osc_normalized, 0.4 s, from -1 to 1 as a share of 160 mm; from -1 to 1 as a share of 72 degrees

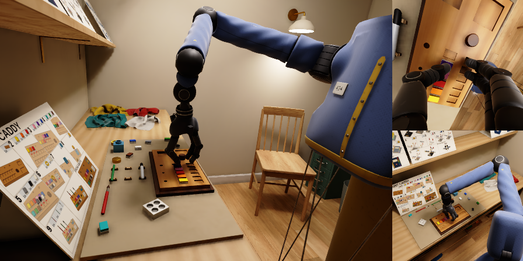R 656 -150 874, -6 -14 -99, -89 -44 12, 31, tips 0 -27 176, 15 27 178, -15 27 178. Base. Camera 740 645 1237, -15 -94 -30, -99 13 8

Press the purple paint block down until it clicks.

[-0.001, 0.002, -0.051, 0.000, 0.000, 0.000, 0.55, 0.000, -0.016, 0.004, 0.000, 0.000, 0.000, 0.000, 0.000, 0.000, 0.000, 0.000, 0.000]
